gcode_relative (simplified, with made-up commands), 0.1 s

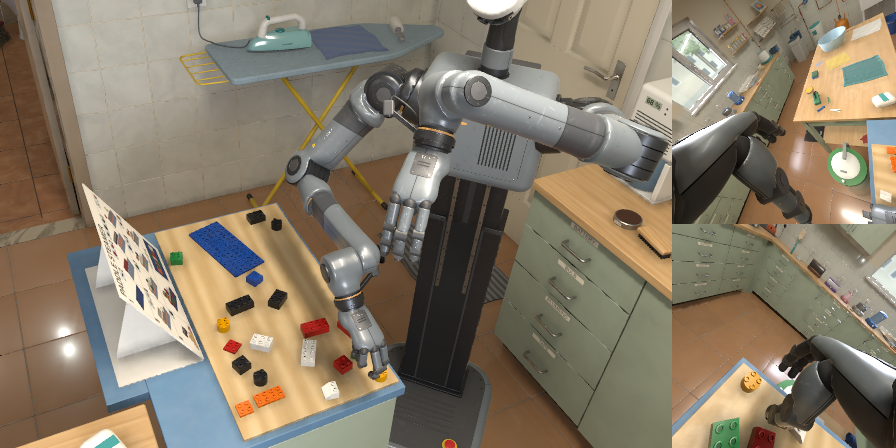R 491 -99 81, -1 0 -100, 62 79 0, 52, tips 17 13 123, 27 81 125, 6 81 125, -13 40 67. L 592 -43 539, 0 0 -100, -100 0 0, 96, tips 17 13 122, 29 -106 123, 6 -107 125, -18 -107 121. Camera 1415 115 1191, -75 -25 -62, -35 93 5

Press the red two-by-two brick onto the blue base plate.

T1 G91 G1 X-1.1 Y-6.3 Z0.0 A0.0 B0.0 C1.0 S51.7
